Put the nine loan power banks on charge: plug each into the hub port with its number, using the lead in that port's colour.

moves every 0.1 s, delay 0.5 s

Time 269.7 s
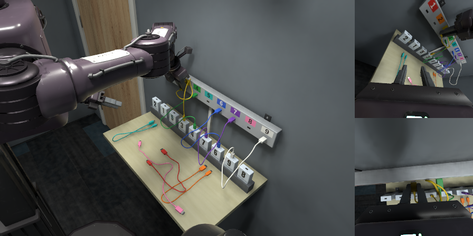C539 R507649482531592525563500422015e484568392 L438661467584550520552434446036e353581504

R508499504
R508499505
R506499503
R503499501
R501499499
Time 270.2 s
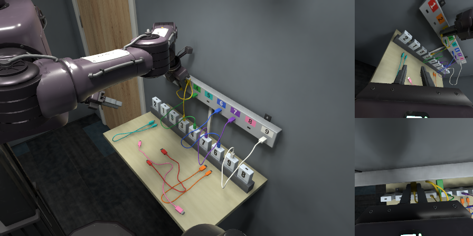C539 R507649482531592525563500422015e483568393 L438661467584550520552434446036e353581504

R499499497
hold
hold
R499499498500500499513
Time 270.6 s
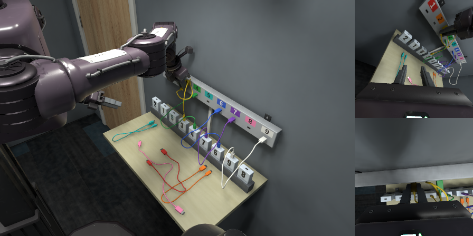C539 R507649482531592525563500422015e482568394 L438661467584550520552434446036e353581504

hold
hold
hold
hold
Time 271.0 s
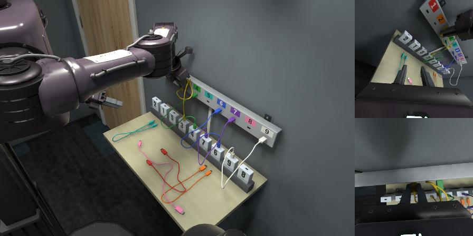C539 R507649482532591526563500422015e485568392 L438661468584550520552434446036e353581504

hold
R499498497
R497492496
R495484494
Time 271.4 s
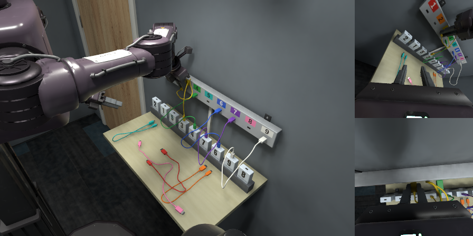C539 R507649482532591526563500422019e484568392 L438661467584550520552434446036e353581504

R491475492500500501500e505485496
R489468490
R487466488
R487469488
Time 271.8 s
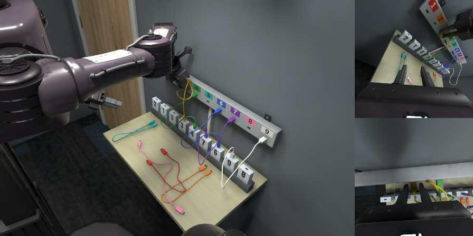C539 R507648482532591526563500422028e485568391 L438661467584550520552434446036e353581504

R490475491
R494483493
R496491496
hold
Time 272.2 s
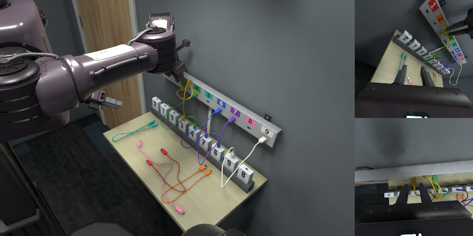C539 R504639480532591526563500422028e488562389 L438661467584550520552434446036e353581504

hold
hold
B500500501
B500501511
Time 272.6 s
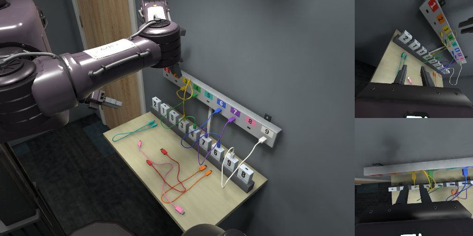C539 R500627476532591526563500422028e490557386 L438661467584550520552434446036e353581504

B499503529
B499505545
B498506554
B498506553
B499505543
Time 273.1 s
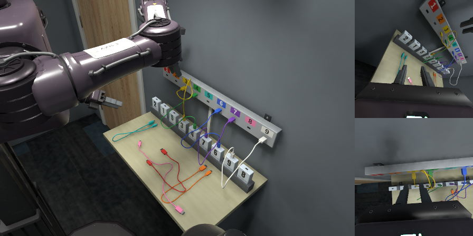C539 R499627476532591526563500422028e490557387 L438661468584550520552434446036e351581504

B500503525
hold
hold
hold
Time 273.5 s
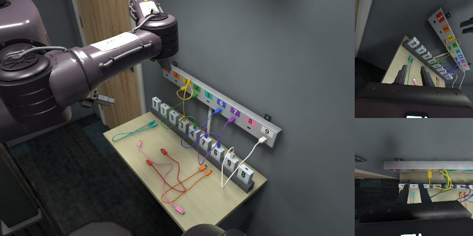C539 R483628492528591530573500432028e486557404 L424661475581550532559434454036e331581498

hold
R496499500
hold
hold
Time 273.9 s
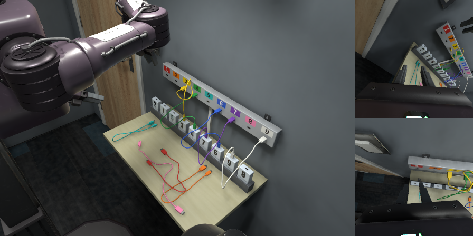C539 R475627499526591532578500437028e485557408 L417661478578550537562434458036e326582496

hold
hold
hold
R499502496505501502495
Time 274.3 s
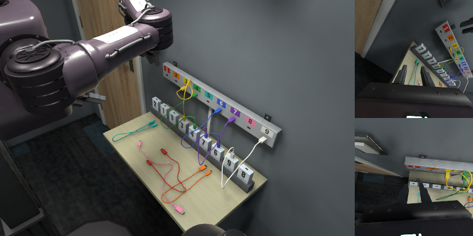C539 R475627499526591532577500437028e484557409 L417661478578550537562434458036e326581496

R497507494510502503500
R497514490516504506500
R496519487522505508500
R495524484525505511500
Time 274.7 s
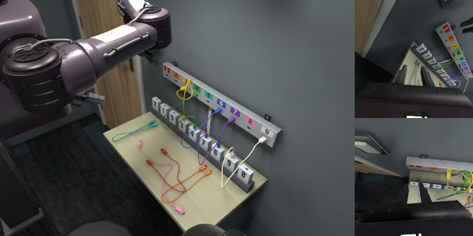C539 R475627499526591532577500437028e484557408 L417661478578550537562434458036e326581496

R493527482527505513500e529545440
R492533481524505510500e517544445
R492541480519505506500e506535461
R491548482508505500500e497526485 L498500500
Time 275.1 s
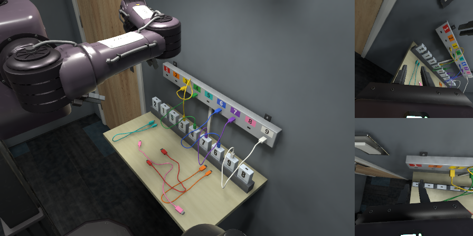C539 R474632496522586547574517435023e497566396 L417661478579550537562434458036e326581496

R492553485497505494500e488522509
R492555489487505488500e479523525
R493554490479505484500e469529533
R494547491477505484500e462532533
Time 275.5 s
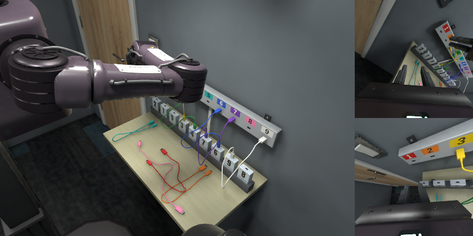C539 R471646489514567573564550442023e505583374 L417661477578550537562434458036e326581496

R495540491479504485500e460530529
R496531491483503489500e465522522
R496521492488502492500
R498511495493501495500
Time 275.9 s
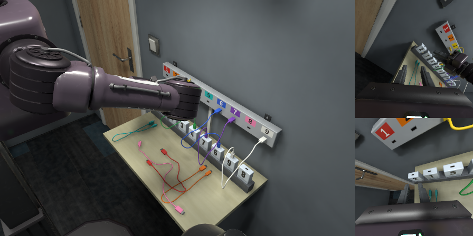C539 R468669483528570565564537433023e497594382 L417661478578550537562434458036e326581496

R500505498
hold
hold
hold
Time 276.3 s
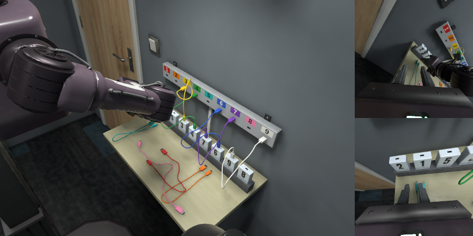C539 R466685480545578543564506424023e484603390 L417661478578550537562434458036e326581496

hold
hold
hold
hold
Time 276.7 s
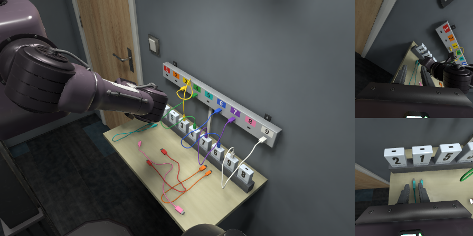C539 R466688480548579538564498423023e480605393 L417661478578550537562434458036e326581496

R500500499
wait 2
R502503500499504501497
R505506501499507502497
R504506501499508502500
R501503499498506501500
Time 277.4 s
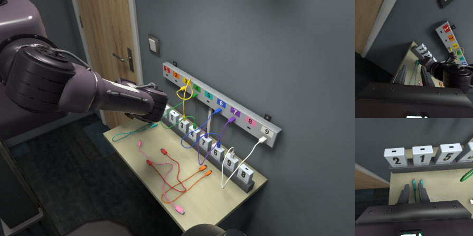C539 R466688480548579538564498423023e480605393 L417661478578550537562434458036e326581496

R496496496499501499500
R494492494501497497500
R496493495
R499496497501499499500
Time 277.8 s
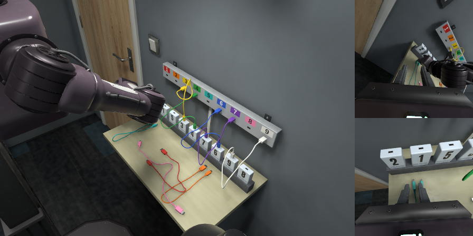C539 R467690481550580533557498418020e477607394 L417661478578550537562434458036e326581496

hold
hold
hold
hold
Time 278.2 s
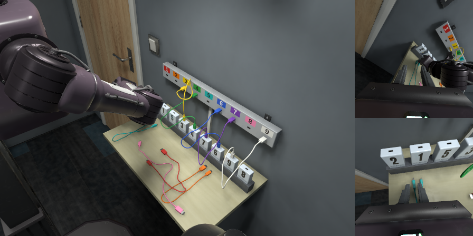C539 R465689479551579533558496418020e477608393 L417661478578550537562434458036e326581496

R501505500500499501500
R503511501500498501500
R505515503500497501500
R506516504
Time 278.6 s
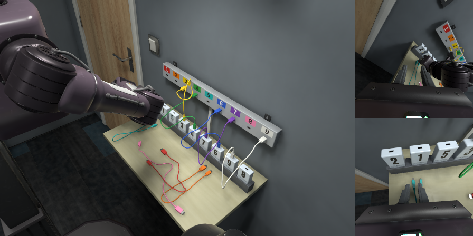C539 R465688479551579533558497419020e477608393 L417661478578550537562434458036e326581496

R505514503500499501500
R503511501
R501505499
hold
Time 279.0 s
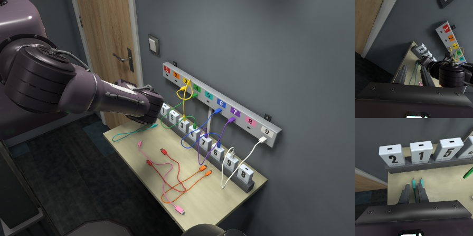C539 R467693481549580534560497420020e476607394 L417661478578550537562434458036e326581496

R500499498
R500499499500500500480
hold
hold
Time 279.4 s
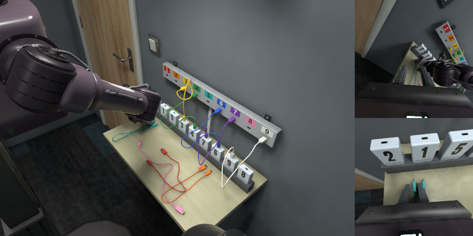C539 R468698482548580535561497421020e475607395 L417661478578550537562434458036e326581496

hold
hold
hold
hold
hold
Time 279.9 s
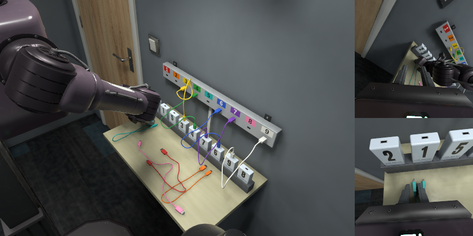C539 R468698482548580535561498421014e475607395 L417661478578550537562434458036e326581496

R500490498e503495502
R499480498500498500500
R495470498502492502500
R491463497503485505500
R488459496505478506500
R485458496508473505500e541463481
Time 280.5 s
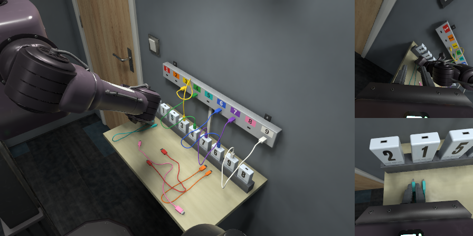C539 R468698482548580534561497421008e475606396 L417661478578550537562434458036e326581496

R483458495511471503500e539456481
R482456495512471502500e533456480
R481452495512471498500e525459481
R481448495511472493500e519460484
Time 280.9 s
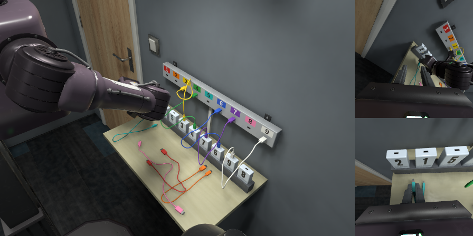C539 R465684481538581544573503432008e489599389 L417661478578550537562434458036e326581496

R481446496508474488500e513460492
R482446497504477484500e506460501
R483447498498481479500e497457515
R483448498492484475500e487453530
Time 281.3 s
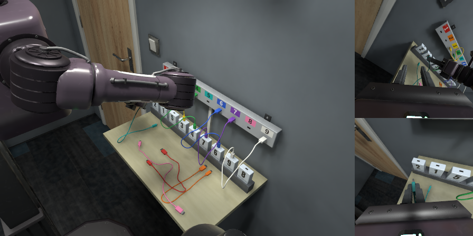C539 R458665480511573567594514470008e503581380 L417661478578550537562434458036e326581496

R485450499488486472500e474448541
R488451499485488471500e463446544
R491453499485491475500e462453535
R493457498488493482500e468461522
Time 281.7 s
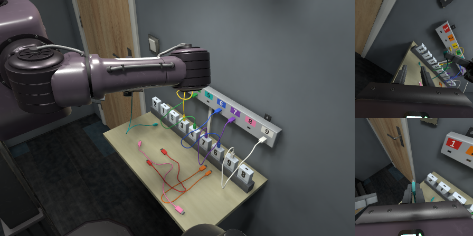C539 R450642478497566575600495508008e506562381 L417661478578550537562434458036e326581496

R496464497493496490500e477466509
R499471497497499495500e484470500
R501476498499500498500e490479497
R500478499e496487495
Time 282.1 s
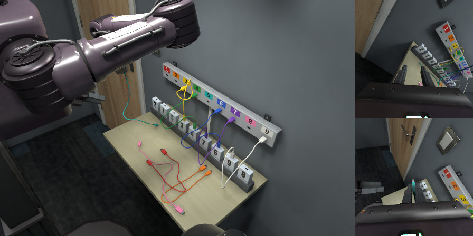C539 R444620478511577563586460533008e493540397 L417661478578550537562434458036e326581496

R499477499500500501500e499490494
R500474498501500502500e500486490 L500499498501500500496
R502467497501501504500e503485484 L502499494504503501500
R503462495502502506500e507489482 L505501488508507503500
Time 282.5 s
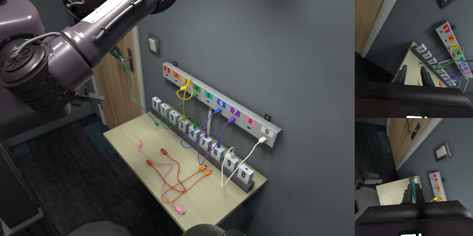C539 R443605478520580556577452542008e486527397 L417661478578550537562434458036e326581496

R504458495502502508500e510491479 L510505481515512505500
R505457495502502510500e507484474 L514509475521515507500
R505457495503502510500e505484474 L517511470525518508500
R504459495503502509500e506491479 L518512467528521508500
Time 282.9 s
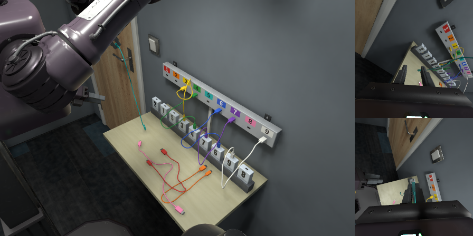C539 R443595478518581556578454541008e486521392 L417661477579550537562435456036e326582496

R503468496502501507500e505497486 L516511468527520507500
R502477497501501505500 L514510473524517506500
R501488498 L511508479519512505500
R500496499 L507505485513508503500
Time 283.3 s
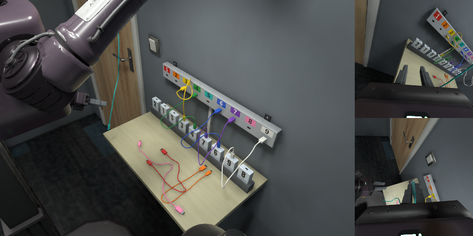C539 R444579477511581558584462538008e489517384 L421664471581548534557450435032e330589495

L504502491507505502500
hold
hold
R500500498500500501500
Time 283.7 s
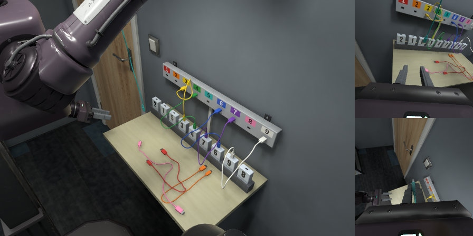C539 R446564475503580560589471535008e491514377 L429669457585544528536491407032e338604491

hold
R500499498
hold
hold
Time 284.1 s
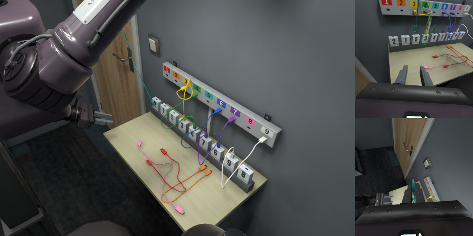C539 R446564476503580560589470535008e491514377 L431670454586544527530500405032e339605490

R499499497
L499500498
hold
hold
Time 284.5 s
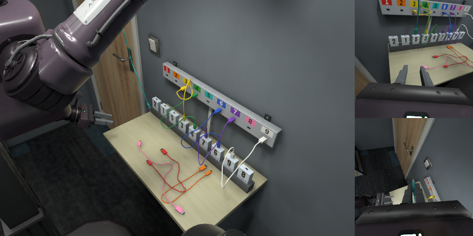C539 R446564476502580560589471535008e491515377 L431670454586544527530500405032e339605490

L500500499
hold
hold
hold
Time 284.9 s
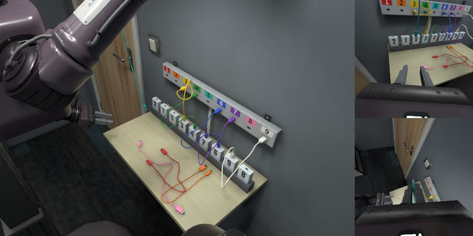C539 R446564476502580560589471535008e491514377 L431670454586544527530500405032e339605490

hold
hold
hold
hold
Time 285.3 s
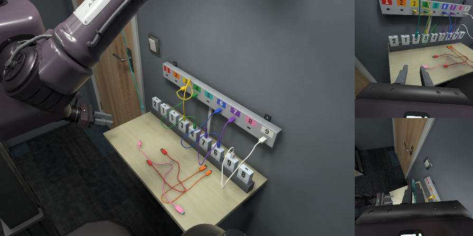C539 R446564476502580560589471535008e491514377 L431671454586544527530500405032e339605490

hold
hold
hold
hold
